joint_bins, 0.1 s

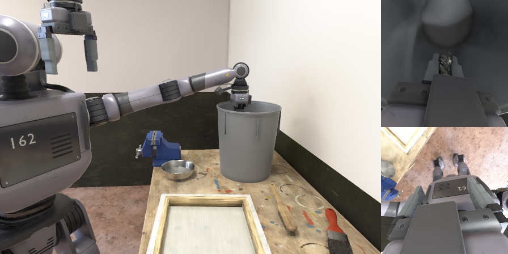R joints 155 -2 -100 61 154 -110 70, 278 27 460, 0 0 -100, 0 -100 0, 94. L joints 111 61 -94 38 -95 108 -167, 445 630 218, -1 -1 -100, 60 -80 0, 25. Torso joints 388. Camera 842 -364 494, -51 82 -27, 85 53 0

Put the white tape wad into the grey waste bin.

128 128 128 128 128 128 128 255 128 128 128 128 128 128 128 176 128
